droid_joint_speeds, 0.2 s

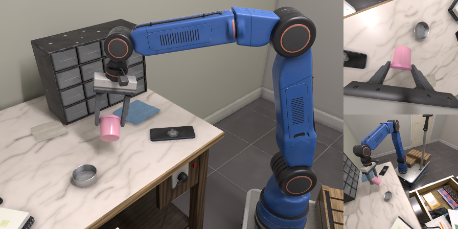R joints -18 9 90 3 69 -102, 911 157 863, 19 12 -97, 85 49 22, 74. Camera 459 901 1451, 25 -79 -55, -96 -30 -1

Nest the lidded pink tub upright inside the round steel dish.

[-0.30, -0.06, 0.06, -0.51, -0.25, -0.05, 0.46]
